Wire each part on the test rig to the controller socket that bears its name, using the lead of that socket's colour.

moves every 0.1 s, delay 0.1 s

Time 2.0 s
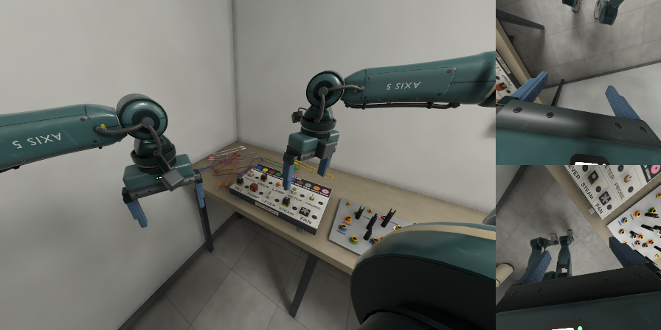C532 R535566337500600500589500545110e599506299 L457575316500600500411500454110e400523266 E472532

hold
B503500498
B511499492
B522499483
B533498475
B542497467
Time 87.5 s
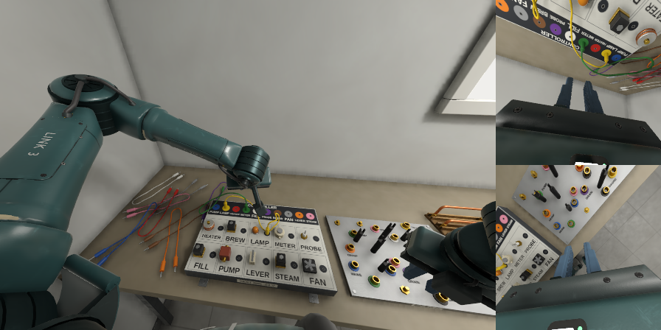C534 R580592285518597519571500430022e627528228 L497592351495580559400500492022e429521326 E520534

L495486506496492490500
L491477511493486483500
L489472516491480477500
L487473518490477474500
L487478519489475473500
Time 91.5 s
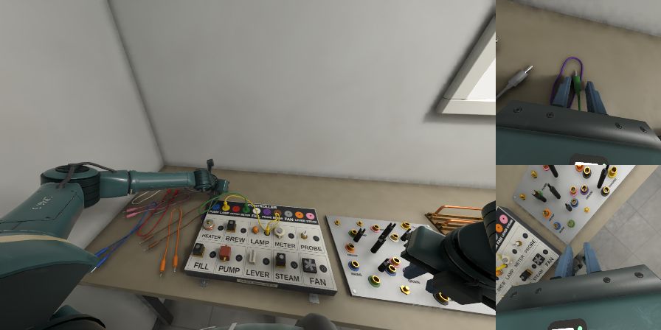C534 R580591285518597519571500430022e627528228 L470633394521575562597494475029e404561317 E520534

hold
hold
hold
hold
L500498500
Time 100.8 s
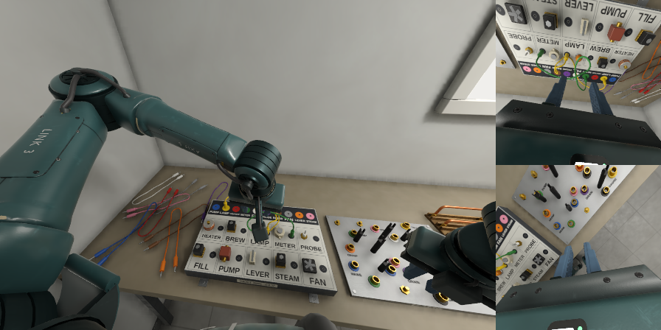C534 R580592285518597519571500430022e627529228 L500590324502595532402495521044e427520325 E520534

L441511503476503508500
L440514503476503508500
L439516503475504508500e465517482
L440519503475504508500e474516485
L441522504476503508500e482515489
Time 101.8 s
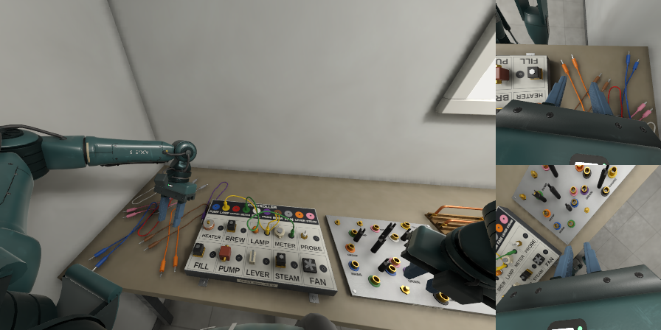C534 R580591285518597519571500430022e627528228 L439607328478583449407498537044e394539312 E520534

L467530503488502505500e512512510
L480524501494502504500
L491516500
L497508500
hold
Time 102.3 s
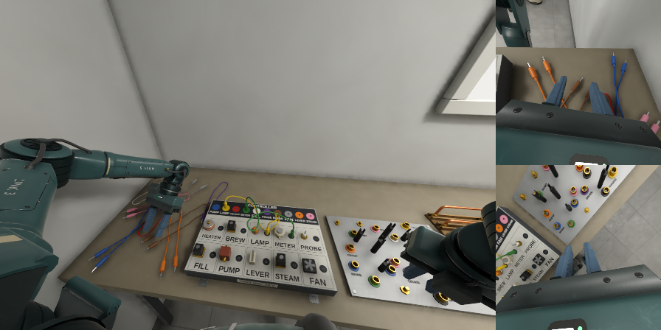C534 R580592285518597519571500430022e627528228 L420623329470567432409500541044e399546315 E520534

hold
L501504499498501501486
L500510496495501502500
L499515494493501503500
L498518494494501503500
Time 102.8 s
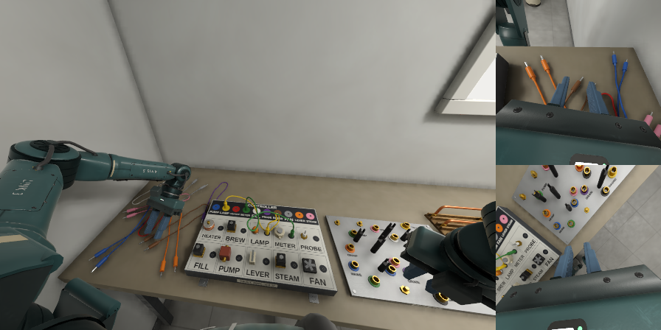C534 R580592285518597519571500430022e627528228 L420625328468564430409500542030e401548317 E520534

L499518497
L500515499499500500500
L500510500
L500506500500500500500
hold
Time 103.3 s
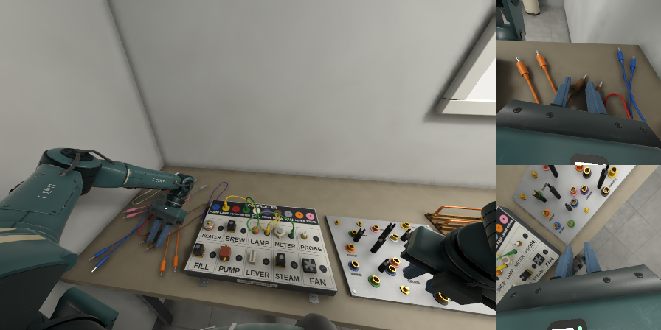C534 R580592285518597519571500430022e627528228 L420633327466559427409500543030e405553319 E520534

hold
L500500500500500500470
hold
hold
hold
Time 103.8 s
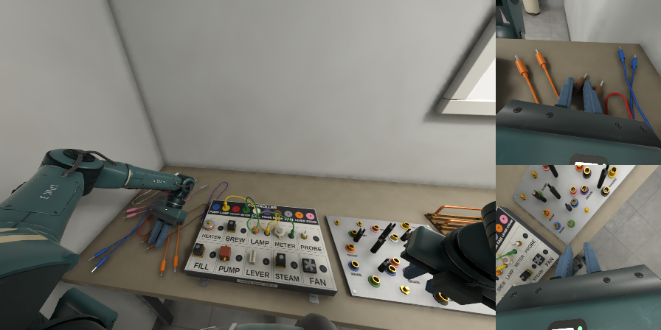C534 R580592285518597519571500430022e627528228 L420634327466559427410500543016e406554319 E520534

hold
hold
L500499500
L500491500
L500483500
L500480500
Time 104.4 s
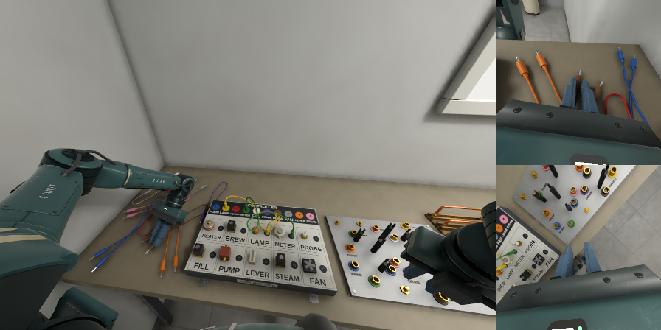C534 R580592285518597518571500430022e627528228 L420633327465559427410500543011e405553319 E520534

L500482500
L500489500
L500496500
hold
hold
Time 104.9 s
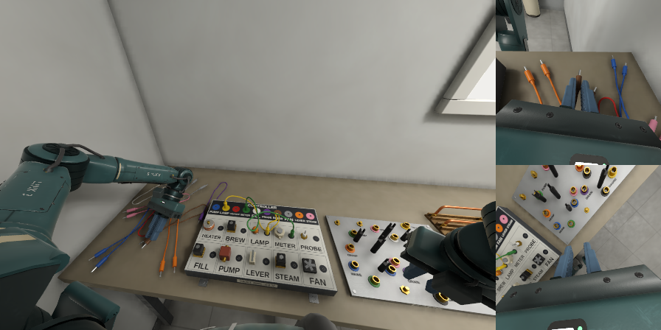C534 R580592285518597519571500430022e627528228 L420625327465559427410500543011e402549318 E520534

hold
L503496507504496502500
L507490516509490504500e500491501
L511481528516483507500e499484499
L515472537522476509500e497480498
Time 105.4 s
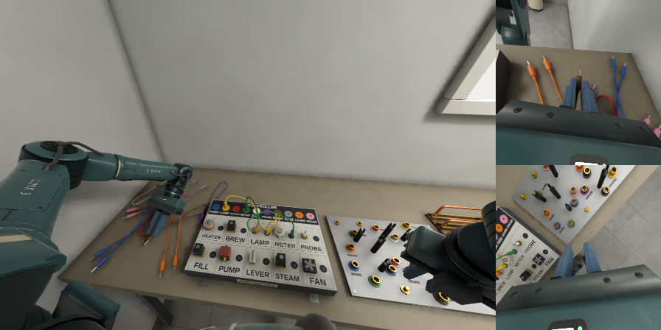C534 R580591285518597519571500430022e627528228 L421623330469563428407495536011e402547318 E520534

L517465542524471509500
L517461543524468508500
L516457542522466506500
L514454539520465504500
L512450536518465502500
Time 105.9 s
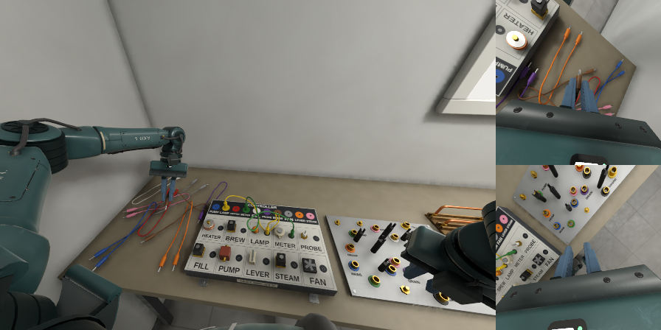C534 R580591285518597518571500430022e627528228 L430604352492586449406477476011e400537316 E520534

L511448533516465500500
L509449529514466498500e494482491
L507449525512467496500
L505448521510468495500
L504447519509469493500
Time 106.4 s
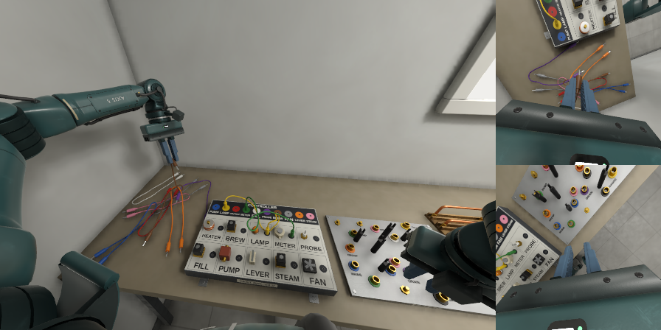C534 R580591285518597519571500430022e627528228 L435578368515596476437491423011e397528311 E520534

L503446516507470491500
L501445513506470489500
L499444510505471487500e493488488
L497443507504471486500e493487487
L496442504502472484500
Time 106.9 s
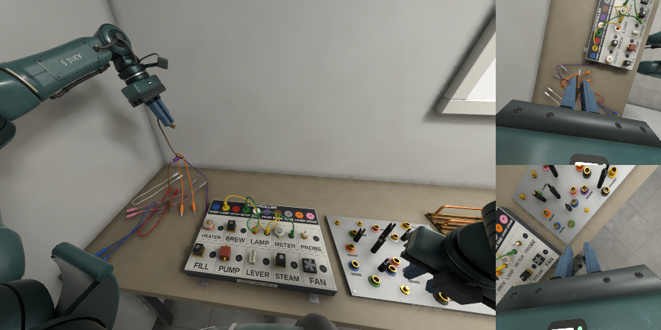C534 R580591285518597518571500430022e627528228 L437549377537593505490509401011e393521306 E520534

L495442502501474483500
L493444499500476482500
L492448496500478482500
L494460496500484486500
L496475497500490491500
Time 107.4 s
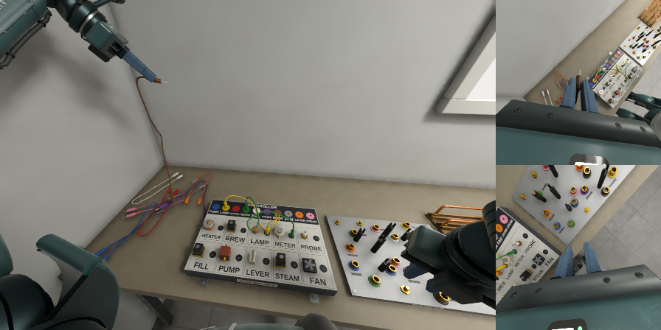C534 R580591285518597519571500430022e627528228 L434517378555578530541506409011e390517300 E520534

L499489499500495495500
L500497500
hold
hold
hold
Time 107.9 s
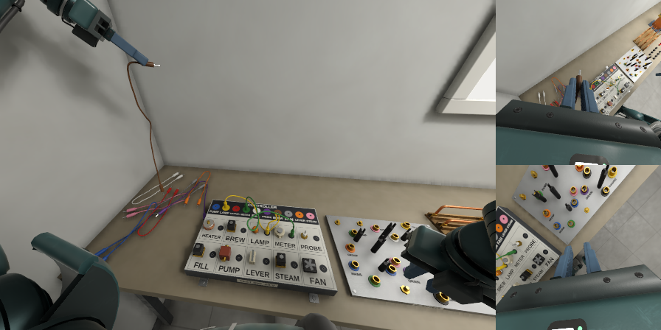C534 R580591285518597519571500430022e627528228 L432507377560570538554500416011e389517299 E520534

hold
hold
hold
hold
hold
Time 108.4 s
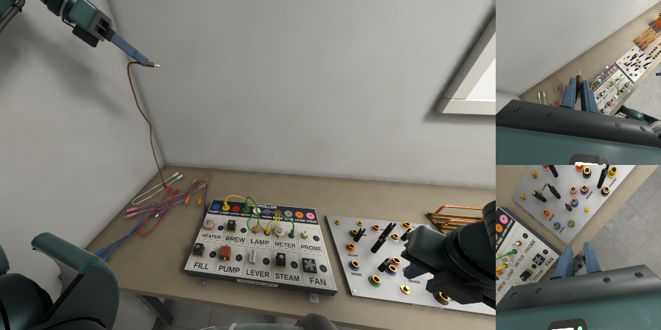C534 R580591285518597519571500430022e627528228 L432507377560570538554500416011e389517299 E520534

hold
hold
hold
hold
hold
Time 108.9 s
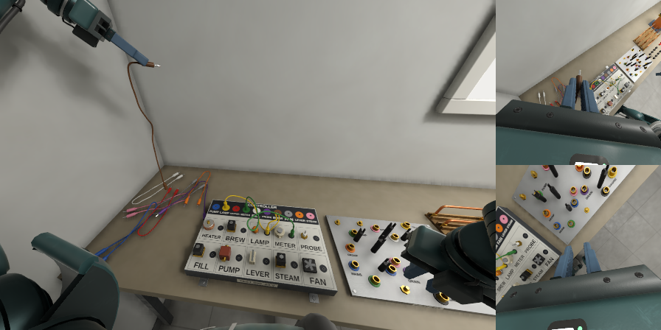C534 R580591285518597519571500430022e627528228 L432507377560570538554500416011e389517299 E520534

hold
hold
hold
hold
hold
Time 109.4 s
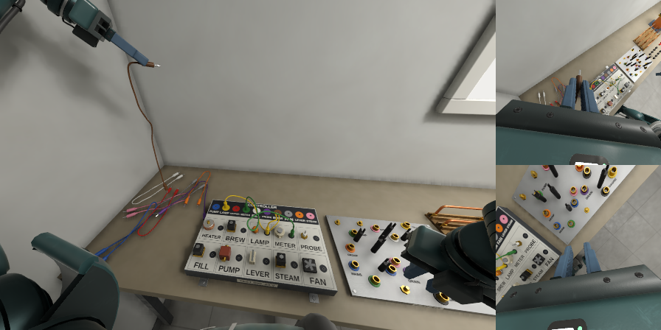C534 R580591285518597519571500430022e627528228 L432507377560570538554500416011e389517299 E520534

hold
hold
hold
hold
hold
hold
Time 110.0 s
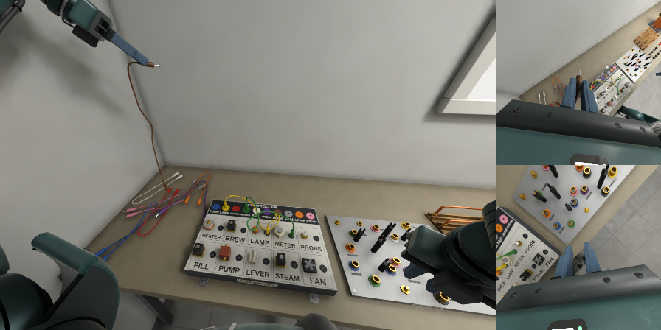C534 R580591285518597519571500430022e627528228 L432507377560570538554500416011e389517299 E520534

L506501504500499500500
L514502508500498500500
L526504515501496499500e506495504
L535506521502495498500
L540506523502494498500
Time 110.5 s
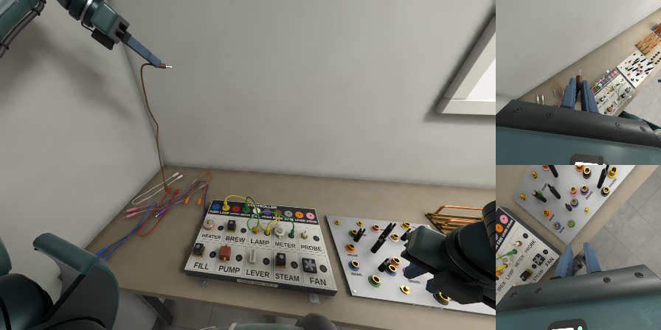C534 R580591285518597519571500430022e627528228 L438508381559570540556500417011e391515300 E520534

L541507524502493498500
L542506524502493498500
L542506524503494498500
L542506525503494498500
L541507525502493498500
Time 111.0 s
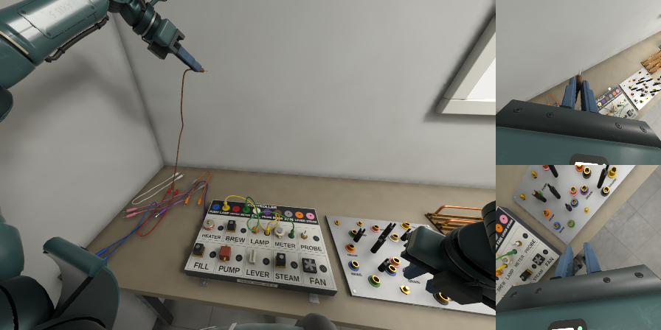C534 R580591285518597519571500430022e627528228 L461512393556566550566501425011e400512308 E520534

L541507524502493497500e527491513
L541506524503494497500
L541505524503494498500
L540507524502493498500
L537512521502494498500
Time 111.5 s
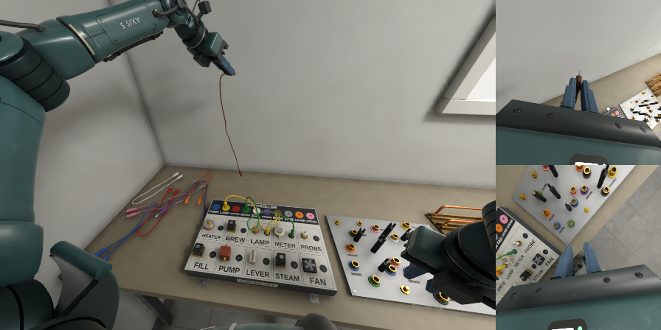C534 R580591285518597519571500430022e627528228 L484516407553562559574500433011e416508316 E520534

L531517517502496499500
L521527507501500502500
L514536495501505507500
L514540480500513516500
L517539468499520525500
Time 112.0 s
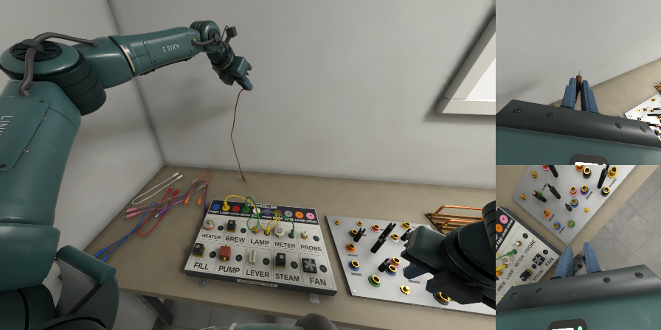C534 R580591285518597519571500430022e627528228 L499528412549562562576505435011e427511321 E520534

L520537460499525530500
L521536457499527532500e518491500
L519536458499527533500
L519535459499527533500
L519535459498526533500
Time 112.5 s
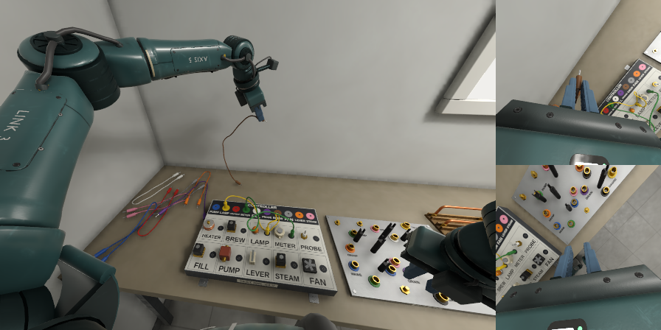C534 R580591285518597519571500430022e627528228 L510551390528587541521536409011e434508321 E520534

L519534459498526532500
L518533460499527532500
L518533461499527532500
L518532461499527533500
L518532463499526532500
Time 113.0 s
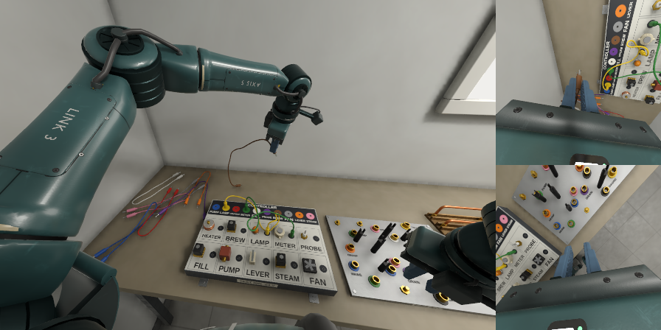C534 R580591285518597518571500430022e627528228 L520570368489593534454526415011e454507321 E520534

L517533467499523528500e548508489
L513537473499519523500
L507543483500512515500
L503548492500506507500
L500551497e509530508
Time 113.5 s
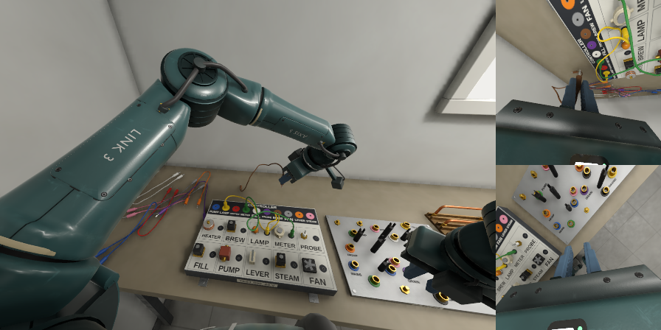C534 R580591285518597519571500430022e627528228 L526591353464583542422498437011e477514317 E520534

L499551499e504536511
L499545500
L499536500e503526505
L499523500e499521505
L500513500e498515504
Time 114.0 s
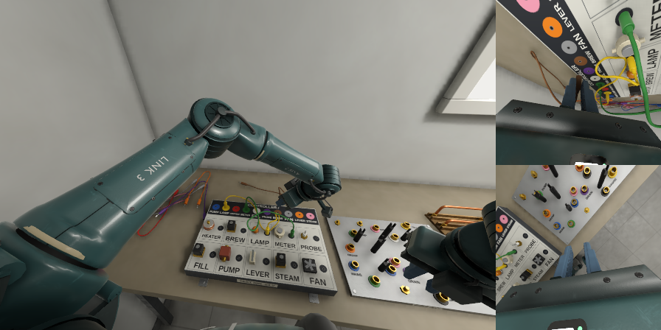C534 R580591285518597519571500430022e627528228 L526614353464583542422497438011e481530321 E520534

L500505500
hold
hold
hold
L500501500
L500502501
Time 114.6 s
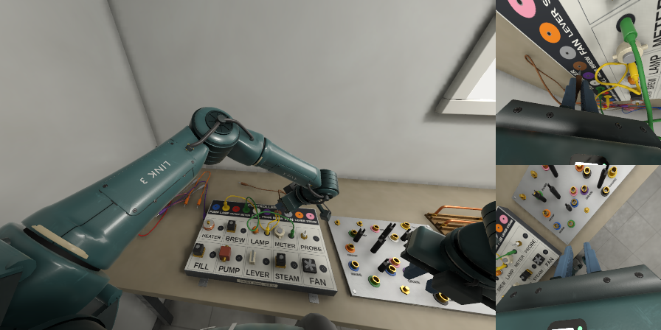C534 R580592285518597519571500430022e627528228 L526617353464583542422497438011e480534322 E520534

L501503501
L501504501
L500505500
L500505500
L500505500
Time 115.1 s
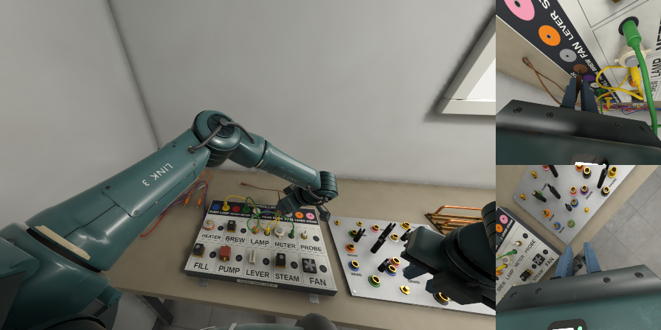C534 R580592285518597519571500430022e627528228 L526619353464583542422497438011e481536321 E520534

L500504500
L500504499
L500505499
hold
hold
